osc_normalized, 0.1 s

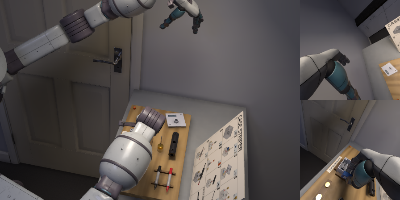R 744 -83 116, -10 2 -99, 25 97 0, 12, tips 21 42 153, 34 74 155, 9 75 154. L 939 194 478, -16 34 -93, -99 -4 15, 119, tips 21 14 152, 30 -130 154, 6 -130 154. Base. Camera 548 -1090 1157, 17 76 -63, 98 -17 6

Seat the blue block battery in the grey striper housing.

[-0.004, 0.059, -0.003, 0.034, 0.004, 0.279, 1.00, 0.000, 0.000, 0.000, 0.000, 0.000, 0.000, 0.000, 0.000, 0.000, 0.000, 0.000, 0.000, 0.000, 0.000, 0.000, -1.00, 0.000, 0.000, 0.000, 0.000, 0.000, 0.000, 0.000, 0.000, 0.000, 0.000, 0.000, 0.000]
